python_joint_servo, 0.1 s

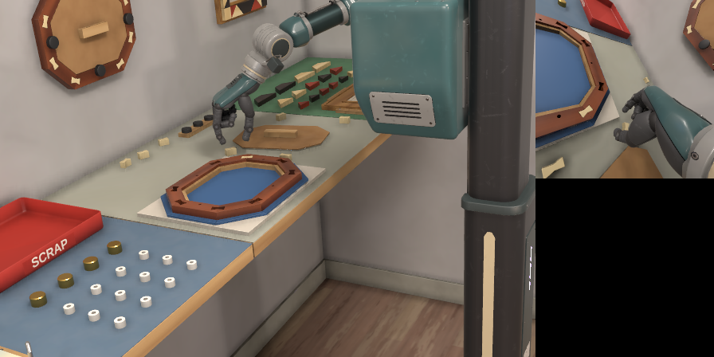R joints 92 59 -105 115 73 -40 19, 514 -116 54, 2 2 -100, 73 68 3, 22, tips 15 21 125, 15 73 126, 6 44 74, -10 40 66, -22 39 59. Torso joints 678. Base. Camera -379 1159 577, 50 -78 -38, -86 -50 -9
arm.servo_j([1.608, 1.031, -1.840, 2.000, 1.276, -0.696, 0.339])
arm.gripper.move(0.022)
arm.move_thumb(0.015, 0.021, 0.125)
arm.move_index(0.015, 0.073, 0.126)
arm.move_middle(0.006, 0.044, 0.074)
arm.move_ring(-0.010, 0.040, 0.066)
arm.move_little(-0.022, 0.039, 0.059)
torso.move(0.678)
base.move(0.000, 0.000, 0.000)

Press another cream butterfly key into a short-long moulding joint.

arm.servo_j([1.595, 1.019, -1.828, 1.835, 1.610, -0.663, -0.142])
arm.gripper.move(0.021)
arm.move_thumb(0.015, 0.022, 0.125)
arm.move_ring(-0.010, 0.040, 0.065)
arm.move_little(-0.021, 0.039, 0.059)
